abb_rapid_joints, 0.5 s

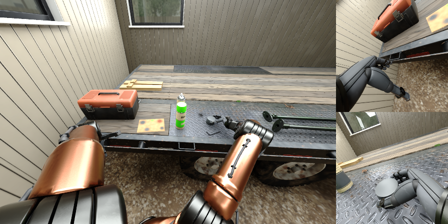R joints 86 46 9 66 -96 -52 127, 318 -752 862, 85 34 -41, 37 -93 -1, 69, tips 13 -1 105, 18 80 105, 3 82 105, -10 81 102. L joints -81 50 -68 104 25 27 7, 488 -39 977, 0 0 -100, -100 0 0, 81, tips 13 10 103, 18 -89 104, 3 -89 105, -11 -90 102. Torso joints 13. Camera 46 -58 1417, 61 -53 -59, -66 -75 0
T_ROB_R: MoveAbsJ [86.1,46.1,9.4,66.5,-95.9,-52.2,127.1], vmax, fine, tool0;
T_ROB_R: g_MoveTo 69.4;
T_ROB_R: Set_thumb [12.8,-1.4,104.5];
T_ROB_R: Set_index [17.6,79.6,105.5];
T_ROB_R: Set_middle [3.4,81.5,105.2];
T_ROB_R: Set_ring [-10.4,81.4,102.2];
T_ROB_L: MoveAbsJ [-80.8,50.1,-68.1,104.4,25.4,26.7,6.8], vmax, fine, tool0;
T_ROB_L: g_MoveTo 80.6;
T_ROB_L: Set_thumb [12.6,10.3,103.3];
T_ROB_L: Set_index [17.8,-89.0,104.3];
T_ROB_L: Set_middle [3.4,-89.5,105.3];
T_ROB_L: Set_ring [-10.6,-90.1,102.1];
Set_torso [12.7];

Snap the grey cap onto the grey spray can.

T_ROB_R: MoveAbsJ [85.5,46.8,9.6,66.7,-95.2,-51.4,126.1], vmax, fine, tool0;
T_ROB_R: g_MoveTo 57.5;
T_ROB_R: Set_thumb [12.8,3.3,104.5];
T_ROB_R: Set_index [17.6,77.3,105.4];
T_ROB_R: Set_middle [3.4,72.1,105.2];
T_ROB_R: Set_ring [-10.4,71.8,102.2];
